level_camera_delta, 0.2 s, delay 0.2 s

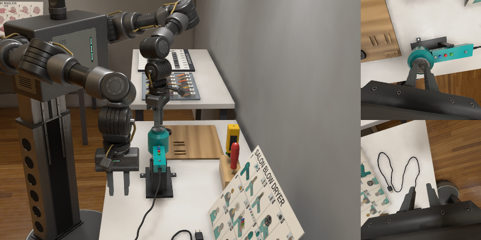R -150 648 922, 0 100 0, -100 0 -7, 29. L -65 667 1382, 0 100 0, -33 0 -94, 18. Base. Camera 900, 1 43 90, 100 -2 0

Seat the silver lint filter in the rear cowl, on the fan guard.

R500500500 L501507501500500500500 B500500500
